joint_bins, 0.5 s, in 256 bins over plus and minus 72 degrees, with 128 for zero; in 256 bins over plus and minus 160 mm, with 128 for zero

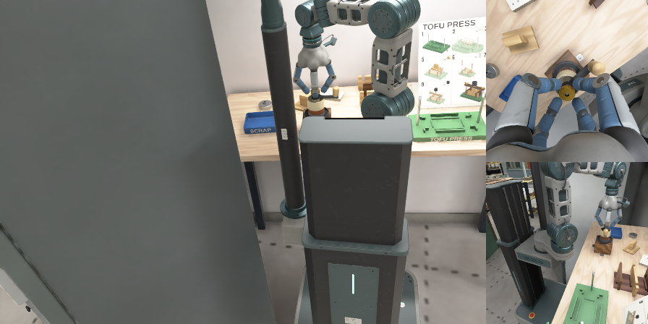R joints 28 -81 -9 114 0 75 -134, 376 151 178, 0 0 -100, -99 -13 0, 35, tips 0 -27 157, 28 0 158, 0 27 157, -27 0 157. Torso joints 543. Base. Camera -867 -30 891, 73 29 -62, 24 -96 -17

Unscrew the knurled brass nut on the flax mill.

123 134 125 131 127 129 229 57 128 127 129 128 128 128 128 128 128 128 128 128 128 128 128 128
